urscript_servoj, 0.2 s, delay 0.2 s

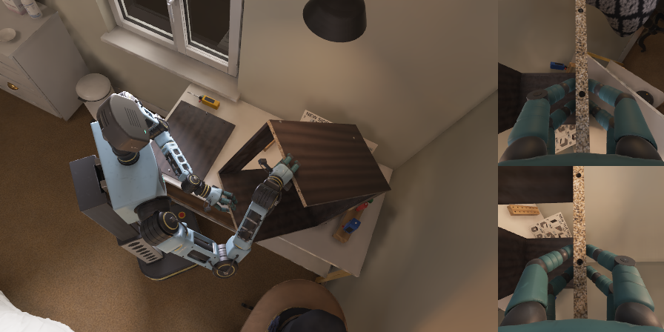R joints 38 35 -10 119 56 -74 21, 582 -165 1384, 75 52 -42, 51 -4 86, 7, tips 19 -13 130, 19 11 130, -19 11 131, -19 -12 131. L joints 18 15 -81 98 -35 -42 83, 377 -150 1018, 67 -61 -43, -51 5 -86, 7, tips 18 12 130, 19 -11 131, -19 -11 130, -19 12 131. Torso joints 929. Base. Camera 172 -528 2448, 22 34 -91, 92 -38 8
servoj([0.6569, 0.6108, -0.1795, 2.0716, 0.9753, -1.3003, 0.3684]) # right
rq_move(238) # right
set_thumb([0.019, -0.013, 0.130]) # right
set_index([0.019, 0.011, 0.130]) # right
set_middle([-0.019, 0.011, 0.131]) # right
set_ring([-0.019, -0.012, 0.131]) # right
servoj([0.3123, 0.2615, -1.4163, 1.7147, -0.6163, -0.7303, 1.4451]) # left
rq_move(238) # left
set_thumb([0.018, 0.012, 0.130]) # left
set_index([0.019, -0.011, 0.131]) # left
set_middle([-0.019, -0.011, 0.130]) # left
set_ring([-0.019, 0.012, 0.131]) # left
set_torso([0.929])
set_base([0.000, 0.000, 0.0000])

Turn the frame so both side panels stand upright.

servoj([0.8665, 0.5725, -0.2504, 1.9410, 0.9177, -1.4481, 0.5186]) # right
rq_move(255) # right
set_thumb([0.019, 0.024, 0.103]) # right
set_index([0.019, -0.036, 0.083]) # right
set_middle([-0.019, -0.038, 0.081]) # right
set_ring([-0.019, 0.036, 0.082]) # right
servoj([0.4795, 0.4407, -1.4409, 2.0159, -0.1918, -0.7973, 1.2436]) # left
rq_move(255) # left
set_thumb([0.019, -0.023, 0.104]) # left
set_index([0.019, 0.036, 0.080]) # left
set_middle([-0.019, 0.036, 0.084]) # left
set_ring([-0.019, -0.037, 0.080]) # left
set_torso([0.930])
set_base([0.000, 0.000, 0.0001])
